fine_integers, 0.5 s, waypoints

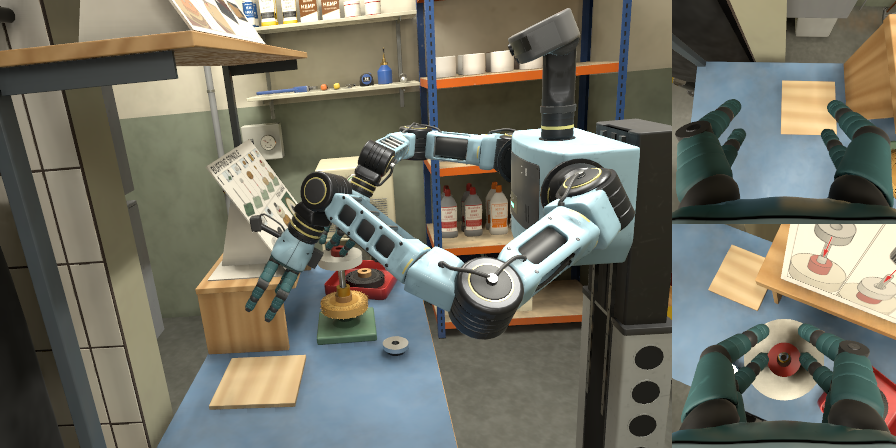R 531 -45 222, 51 21 -83, 39 -92 1, 29, tips 19 -23 131, 19 23 131, -19 25 131, -19 -25 132. L 634 235 232, 57 0 -82, 0 -100 0, 90, tips 19 53 131, 19 -53 131, -19 -53 131, -19 53 132. Base. Camera 426 1066 611, 8 -95 -29, -99 -6 -9
53140,-4510,22175,-28481,-5769,-8658,2908,1864,-2274,13082,1857,2253,13110,-1857,2475,13133,-1857,-2486,13151,63393,23472,23181,-29957,-16,-9451,8973,1856,5310,13100,1857,-5283,13120,-1857,-5325,13102,-1857,5258,13152,0,0,0

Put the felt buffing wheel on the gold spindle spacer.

53071,-4549,16206,-28480,-5762,-8642,2942,1863,-2294,13086,1857,2287,13117,-1857,672,12634,-1857,-683,12652,63399,23482,23176,-29958,-18,-9451,9026,1856,5331,13096,1857,-5320,13114,-1857,-5316,13110,-1857,5234,13149,-2,-3,1
